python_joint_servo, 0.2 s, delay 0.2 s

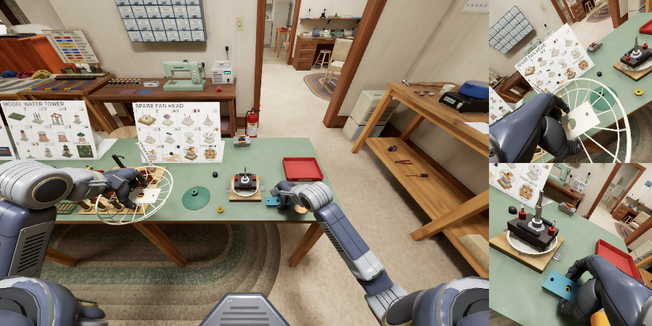R joints 61 30 -81 108 21 -73 35, 474 -142 25, 0 21 -98, 100 0 0, 39, tips 15 19 124, 24 73 126, 6 73 125, -10 42 56, -22 42 51. L joints 83 55 -57 126 61 -99 21, 382 310 194, 0 -6 -100, -100 0 0, 33, tips 15 -14 124, 16 -79 125, 6 -45 63, -10 -42 56, -22 -42 51. Torso joints 564. Base. Head 0 45. Camera 106 -7 609, 71 0 -70, 0 -100 -1
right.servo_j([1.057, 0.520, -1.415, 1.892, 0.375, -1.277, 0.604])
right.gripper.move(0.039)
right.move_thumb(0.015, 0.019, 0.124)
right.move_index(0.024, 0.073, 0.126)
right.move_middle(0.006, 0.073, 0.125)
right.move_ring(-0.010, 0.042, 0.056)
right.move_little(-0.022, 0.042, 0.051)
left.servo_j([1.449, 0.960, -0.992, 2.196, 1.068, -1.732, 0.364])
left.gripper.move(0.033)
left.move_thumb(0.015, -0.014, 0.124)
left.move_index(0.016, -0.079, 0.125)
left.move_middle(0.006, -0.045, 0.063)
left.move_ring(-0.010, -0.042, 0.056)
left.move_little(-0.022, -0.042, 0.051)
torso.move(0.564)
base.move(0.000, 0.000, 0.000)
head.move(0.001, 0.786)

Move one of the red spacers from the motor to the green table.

right.servo_j([1.021, 0.551, -1.375, 1.913, 0.399, -1.319, 0.621])
right.gripper.move(0.048)
right.move_thumb(0.015, 0.015, 0.124)
right.move_index(0.024, 0.079, 0.126)
right.move_middle(0.006, 0.079, 0.125)
right.move_ring(-0.010, 0.041, 0.060)
right.move_little(-0.022, 0.041, 0.053)
left.servo_j([1.449, 0.961, -0.991, 2.196, 1.069, -1.733, 0.365])
left.gripper.move(0.018)
left.move_thumb(0.016, -0.028, 0.123)
left.move_index(0.016, -0.064, 0.123)
left.move_middle(0.006, -0.045, 0.062)
left.move_ring(-0.010, -0.041, 0.057)
left.move_little(-0.021, -0.041, 0.052)
head.move(-0.001, 0.786)
